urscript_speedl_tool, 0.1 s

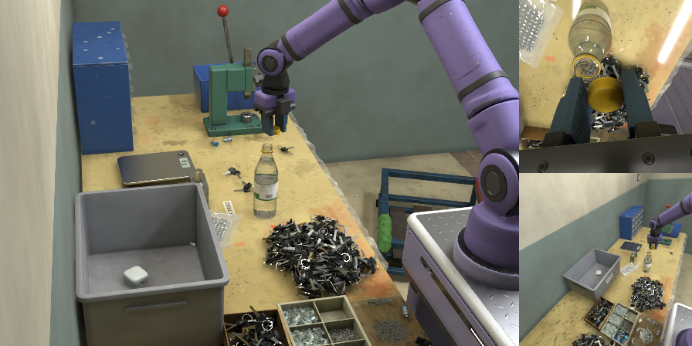R 63 802 1667, 2 100 0, 82 -1 57, 30. Camera 1060, 2 49 87, 100 -3 0

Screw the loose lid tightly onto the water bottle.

speedl(in_tool([-0.004, -0.060, 0.036, -0.01, -0.01, -0.09]), a=5)
rq_move(199)
